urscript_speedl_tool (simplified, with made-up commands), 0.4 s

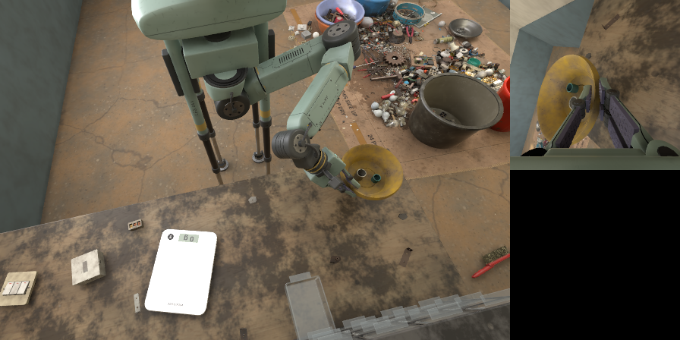R 233 682 316, 72 68 -14, -65 60 -47, 11. Camera 787, -5 87 48, 100 5 0

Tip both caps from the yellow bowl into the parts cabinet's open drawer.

speedl(in_tool([0.065, 0.084, -0.099, -0.41, 0.17, 0.18]), a=5)
rq_move(254)
